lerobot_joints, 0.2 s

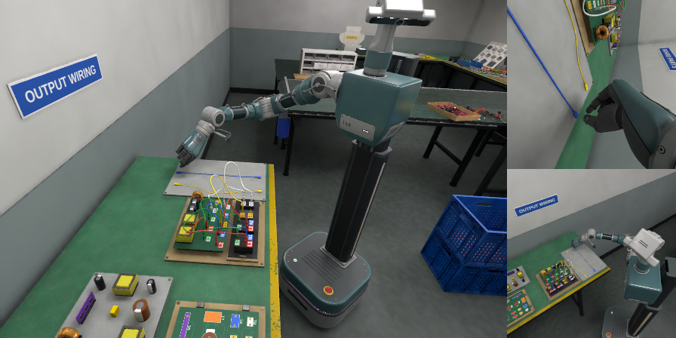R joints 6 57 -2 99 61 -47 -57, 570 -409 853, 50 -40 -77, 62 78 0, 0, tips 15 38 125, 16 55 126, 6 43 75, -10 40 67, -21 38 61. Torso joints 654. Base. Camera 942 457 1425, -55 -64 -54, -78 62 5
{"j1.pos": 6.0, "j2.pos": 57.5, "j3.pos": -2.1, "j4.pos": 99.5, "j5.pos": 60.6, "j6.pos": -47.1, "j7.pos": -56.8, "grip.pos": 0, "thumb_x.pos": 14.9, "thumb_y.pos": 38.0, "thumb_z.pos": 124.7, "index_x.pos": 16.3, "index_y.pos": 55.4, "index_z.pos": 125.7, "middle_x.pos": 6.1, "middle_y.pos": 43.1, "middle_z.pos": 75.4, "ring_x.pos": -10.1, "ring_y.pos": 40.5, "ring_z.pos": 66.8, "little_x.pos": -21.1, "little_y.pos": 38.0, "little_z.pos": 61.2, "t1.pos": 653.8, "forward.pos": 0.0, "left.pos": 0.0, "turn_left.pos": 0.0}

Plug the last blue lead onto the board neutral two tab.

{"j1.pos": 5.5, "j2.pos": 56.8, "j3.pos": -2.6, "j4.pos": 98.5, "j5.pos": 60.3, "j6.pos": -45.8, "j7.pos": -57.7, "grip.pos": 0, "thumb_x.pos": 14.8, "thumb_y.pos": 37.9, "thumb_z.pos": 124.8, "index_x.pos": 16.2, "index_y.pos": 55.6, "index_z.pos": 125.8, "middle_x.pos": 6.3, "middle_y.pos": 43.3, "middle_z.pos": 74.2, "ring_x.pos": -10.0, "ring_y.pos": 40.4, "ring_z.pos": 65.8, "little_x.pos": -21.1, "little_y.pos": 39.2, "little_z.pos": 59.7, "t1.pos": 653.8, "forward.pos": 0.0, "left.pos": 0.0, "turn_left.pos": 0.0}
